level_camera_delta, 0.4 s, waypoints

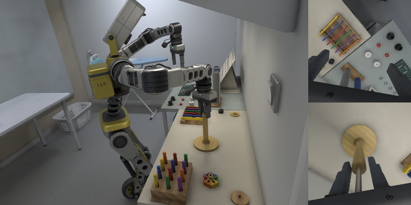R 180 453 825, 0 100 0, -53 0 85, 33. L 110 290 1195, 0 100 0, -30 0 95, 110. Base. Camera 628, -5 40 91, 99 13 0

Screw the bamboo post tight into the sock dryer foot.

R500500500500493500467 L500500500 B500500500
